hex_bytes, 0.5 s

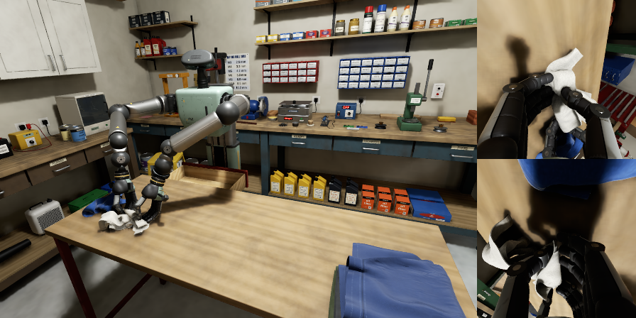R -535 599 936, 1 95 -31, 43 27 86, 5, tips 0 -12 145, 23 9 147, 0 11 147, -23 10 147. L -431 591 876, -40 83 -39, -58 -56 -59, 13, tips 0 16 145, 23 -14 146, 0 -14 147, -23 -14 146. Base. Camera 1463, -2 37 93, 100 5 0

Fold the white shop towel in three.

800800800800800800FFF8008618068007A28038007B08048007A7803800800800800800800E48800800800800800800800800800800800800800800800
